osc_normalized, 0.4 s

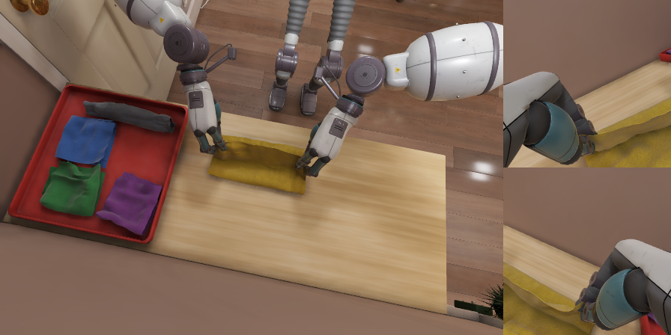R 719 -280 72, 30 29 -91, 94 7 33, 0, tips 17 53 153, 30 60 154, 4 61 155. L 736 -52 68, 29 -25 -92, -93 13 -33, 0, tips 19 -51 153, 30 -62 155, 6 -62 155. Base. Camera 980 -177 765, -29 -1 -96, -14 99 3

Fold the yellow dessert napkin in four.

[-0.059, 0.004, -0.045, 0.008, -0.039, -0.001, 1.00, 0.000, 0.000, 0.000, 0.000, 0.000, 0.000, 0.000, 0.000, 0.000, -0.055, 0.008, -0.041, -0.008, -0.037, -0.001, 1.00, 0.000, 0.000, 0.000, 0.000, 0.000, 0.000, 0.000, 0.000, 0.000, 0.000, 0.000, 0.000]
